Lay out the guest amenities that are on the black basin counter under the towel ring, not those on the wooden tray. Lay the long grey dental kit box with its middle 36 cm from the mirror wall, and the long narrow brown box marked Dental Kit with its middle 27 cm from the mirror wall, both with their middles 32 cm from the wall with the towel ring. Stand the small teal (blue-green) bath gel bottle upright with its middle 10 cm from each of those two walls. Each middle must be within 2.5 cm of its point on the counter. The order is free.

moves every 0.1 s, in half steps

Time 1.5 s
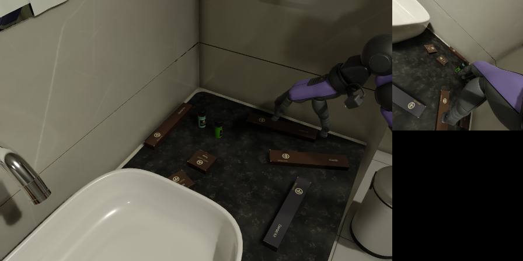C542 R558629398500600501414499551093t515490622i521603619m504605623r487605619l472601598e631640356

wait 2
Ri501500500r500493502l500498501
Ri502500500m501500500r500464501l501481507
Rm502500500r501442485l504457503
Rm502500500r503440464l509440482
Ri501500500r504462462l509452467
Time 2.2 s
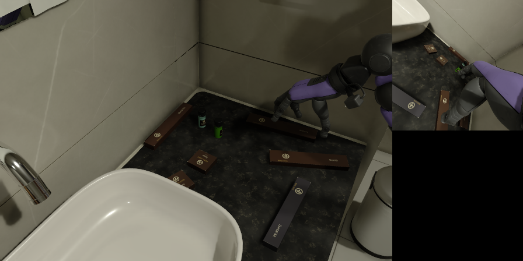C542 R558629398500600500414499551093t515490622i523603619m506605623r489547607l475558602e631640356

Rr503484473
Rr501498490l502495487
Rr500499495l502499498
R500502500l501499498
Rr500499497e507494495
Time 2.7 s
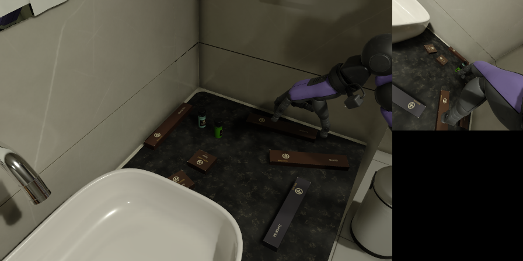C542 R558629398500600501414499551093t515490622i524603619m506605623r491532581l481533574e631640356

Re514486491
Rl501500498e519480488
Rl501500499e521478486
Re521476486
Re519478488
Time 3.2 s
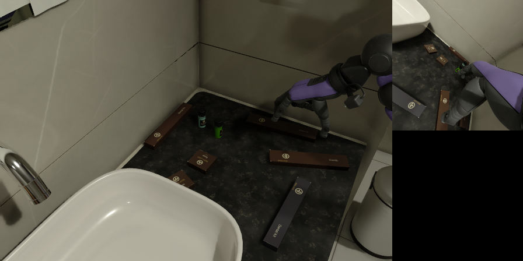C542 R558629398500600500414500551093t515490622i524603619m506605623r491532579l481532571e635635353

Re517480489
R500498500e512484492
Re507492495
hold
hold
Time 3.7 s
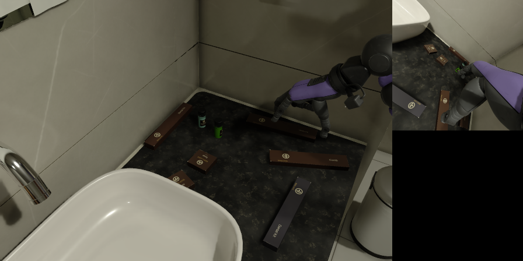C542 R558629398500600500414500551093t515490622i524603619m506605623r491532579l481532571e638632351

hold
hold
R500500498
R495502493500500502500
R487506485499498504500
R477510475496496507500
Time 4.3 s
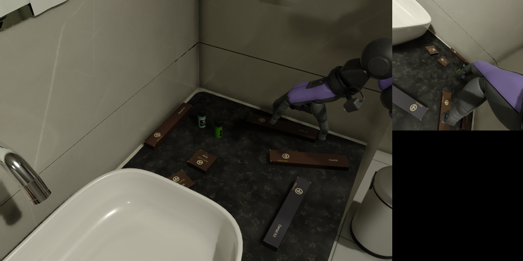C542 R556630395498600500413498550093t515490622i524603619m506605623r491532579l481532571e638632350

R470514465496494509500
R468520457496494511500
R467526452498496512500
R468530448498498510500
R474534446498500510500
